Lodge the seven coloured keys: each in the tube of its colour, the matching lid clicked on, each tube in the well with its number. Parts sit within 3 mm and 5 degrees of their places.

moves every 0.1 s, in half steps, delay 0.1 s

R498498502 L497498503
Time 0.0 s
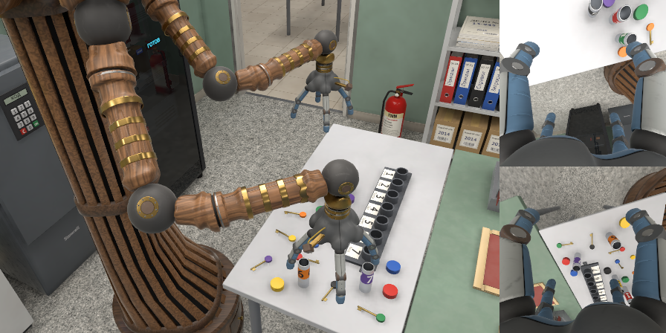C538 R531726428499600500499500600195t500390679i609500679m500609679r391500679e427661418 L550720604500600500500500400195t500610679i610500679m500390679r390500679e459657554

R497498505500498500500t500506500i494500500m500494500r506500500 L491498523500496500500
R495498507500496500500t500512500i489500500m500489500r511500500 L479500552500488500500
R493498516500492500500t500511500i489500500m500489500r511500500 L459502595500476500500
R493500524500488500500t500508500i489500500m500489500r511500500 L437504634500464500500
R490502531500484498500t500506500i489500500m500489500r511500500 L415506662500454500500e520516543
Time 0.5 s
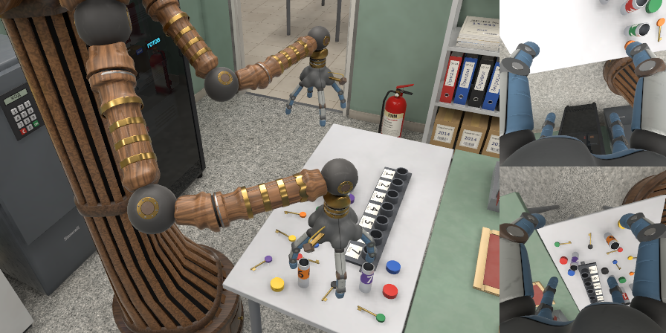C538 R531726430499600500494500600176t500402679i598500679m500598679r402500679e427661419 L544720618500600500513500401195t500610679i610500679m500390679r390500679e459658557

R490504537500480498500t500505500i489500500m500489500r511500500 L398508670500448500500e522514546
R487506544500476500500t500506500i489500500m500489500r511500500 L384510662500446500500e521516551
R486506548500472500500t500507500i489500500m500489500r511500500 L376514652500446500500
R485508552500470500500t500508500i489500500m500489500r511500500 L371514639500448500500
R484508557500468500500t500508500i489500500m500489500r511500500 L366516626500448502500
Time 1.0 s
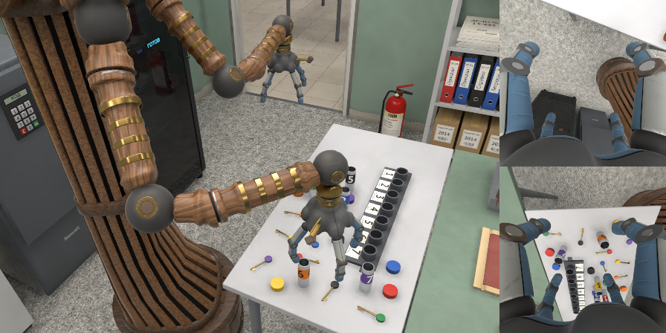C538 R528728441500600499472501596149t500412679i581500679m500581679r419500679e425662419 L514723662501600499559499419195t500610679i610500679m500390679r390500679e464663570

R483508563500464500500t500508500i489500500m500489500r511500500 L363516612502446502500
R484510567500462502500t500509500i489500500m500489500r511500500 L360518600502446502500
R482512569502462502500t500509500i488500500m500488500r512500500 L357520586500446502500
R482512569502460500500t500509500i488500500m500488500r512500500 L357520574500446502500
R480510570500460500500t500510500i488500500m500488500r512500500 L360520563502446502500
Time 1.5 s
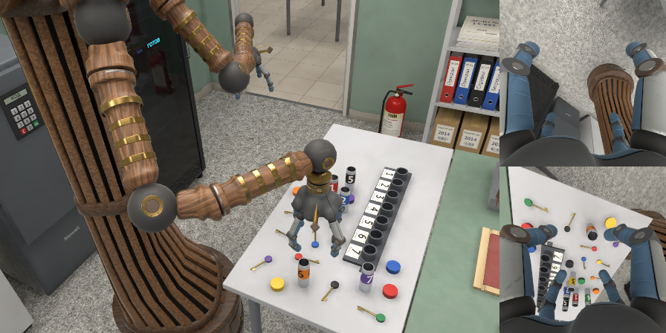C538 R524732458500600500441500581118t500426679i564500679m500564679r436500679e426662420 L476728689501600499591499459195t500610679i610500679m500390679r390500679e469667586

R480510570500460500500t500511500i487500500m500487500r513500500 L360522553502446502500
R481510572502458500500t500512500i487500500m500487500r513500500 L362524542500448502500
R481510572502458500500t500512500i487500500m500487500r513500500 L362524532500448502500e501512559
R482510569500460500500t500513500i487500500m500487500r513500500 L364524524500446502500e496512558
R482510567500462500500t500513499i487500499m500487499r513500499 L367524517500446502500e496510558
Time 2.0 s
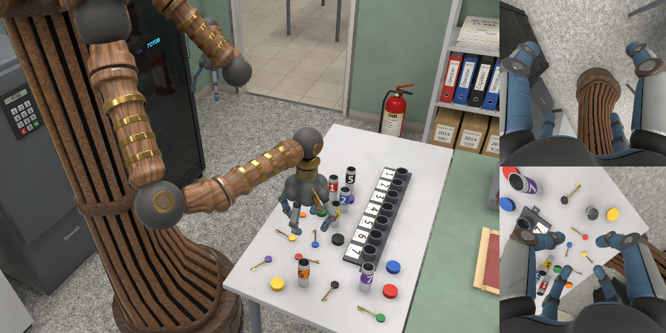C538 R519735478500600500414500551081t500444679i545500679m500545679r455500679e431662421 L438734701501600500600499510195t500610679i610500679m500390679r390500679e471670602

R483510565502464500500t500513499i486500499m500486499r514500499 L371526508500448502500e494508559
R483510561502464500500t500513500i487500500m500487500r513500500 L373528501500448502500e490510557
R484508557500466500500t500512500i488500500m500488500r512500500 L376528494500446500500e486510558
R485508552500470500500t500512500i493500500m500493500r507500500 L377528488500446500500e484510559
R486508548502472500500t500512500i494500500m500494500r506500500 L380528483500448502500e481510555
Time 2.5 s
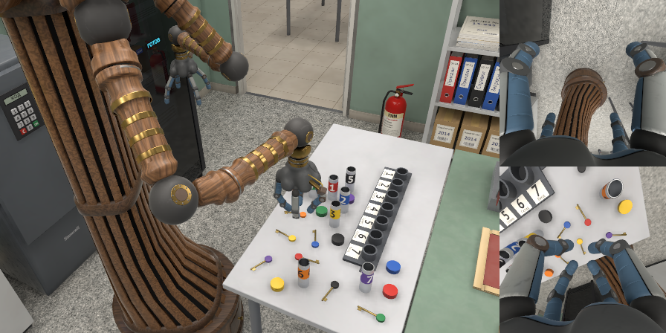C538 R515738494500600499402500519042t500465679i526500679m500526679r474500679e438661423 L403742702501600500582499558195t500610679i610500679m500390679r390500679e468673620

R487508542502474500500t500512500i496500500m500496500r504500500 L384528476500448502500e477510554
R489506535500480500500t500503498i493500497m500493497r507500497 L392528472500450502500e474510551
R492504530500484500500t500510494i480500490m500480490r520500490 L402526472500454502500e473510545
R493502522502488500500t500502500i499500499m500499499r501500499 L423522476500464502500e477508534
R495500513502492500500t500508497i491500495m500491495r509500495 L447514481500474502500e484506522
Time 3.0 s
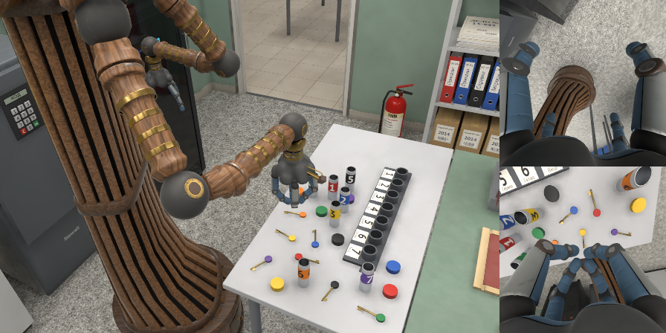C538 R513740505500600500400500499013t500479675i512500674m500512674r488500674e444660426 L374749695501600500546500589195t500610679i610500679m500390679r390500679e460677636

R497500507500496500500t500514493i483500488m500482488r517500488 L468506486500486502500
R498500500500498500500t500498503i507500504m500507504r493500504
Rt500497502i503501502m500502502r497501502 L498500498500500500500
Rt500495503i506501504m500506503r494501504 L500500500500500500500
Rt500497502i506501503m500506503r494501503 L498500500
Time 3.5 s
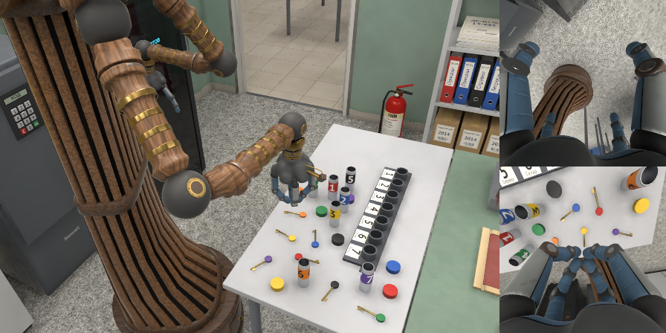C538 R512740506500600500400500496013t500482677i514500676m500514676r486500676e445660426 L369751693500600500538500593195t500610679i610500679m500390679r390500679e457678640

Rt500498502
R496498501
Ri502500501r498500501 L496500501
R496498499m500501500
hold
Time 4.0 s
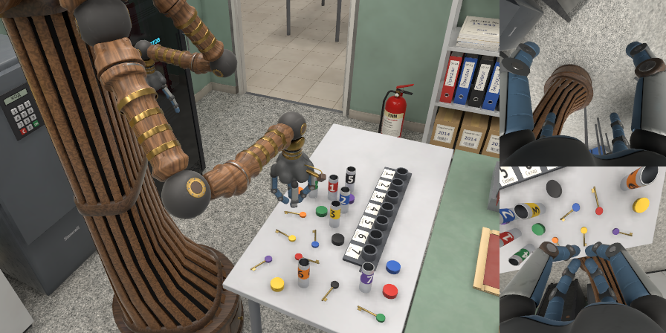C538 R512740506500600500400500496021t500479679i520500679m500520679r480500679e445660426 L369751693500600500538500593195t500610679i610500679m500390679r390500679e457678640

hold
R498502500
R500522498
R499546496
R497570497500498500500
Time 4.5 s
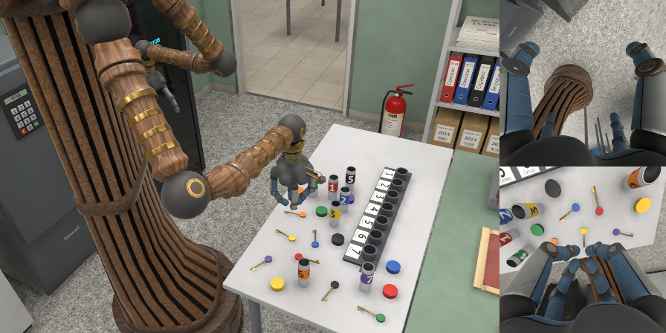C538 R512744506500600500400500496022t500479679i520500679m500520679r480500679e445660427 L369751693500600500538500593195t500610679i610500679m500390679r390500679e457678640

R498586498
R498588498
R498582498500498498500
R498566500e495520524
R498546500e494516520
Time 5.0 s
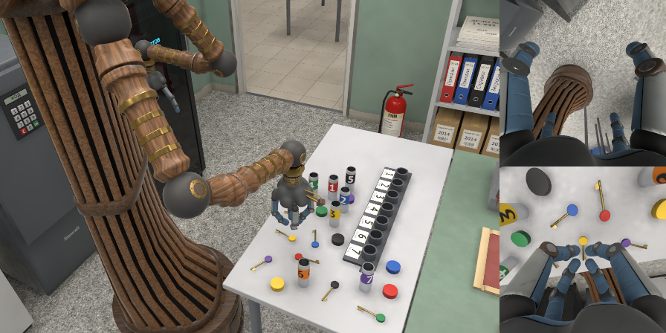C538 R512766505499600500400499494022t500479679i520500679m500521679r480500679e444665432 L369751693500600500538500593195t500610679i610500679m500390679r390500679e457678640

R496524501e498508511
R498506498e500502502
Re500502500
hold
hold
